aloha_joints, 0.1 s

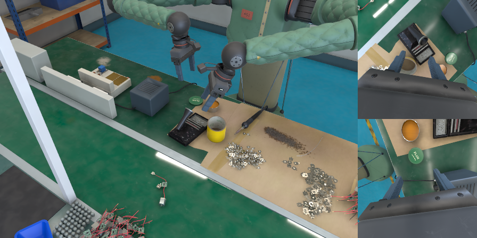R joints 92 41 -83 116 97 -87 -15, 675 -65 132, 0 18 -98, 100 0 0, 80. L joints 116 41 -116 105 105 -52 2, 813 105 142, 24 -35 -91, -83 -56 0, 60. Torso joints 468. Camera 1568 524 822, -61 -43 -66, -57 82 -2
[2.016, 0.721, -2.021, 1.840, 1.831, -0.908, 0.042, 0.54, 1.597, 0.719, -1.449, 2.024, 1.684, -1.514, -0.262, 0.72, 0.468]

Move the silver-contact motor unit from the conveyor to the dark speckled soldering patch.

[2.020, 0.676, -2.047, 1.755, 1.798, -0.895, 0.169, 0.52, 1.597, 0.718, -1.449, 2.024, 1.684, -1.513, -0.261, 0.72, 0.468]
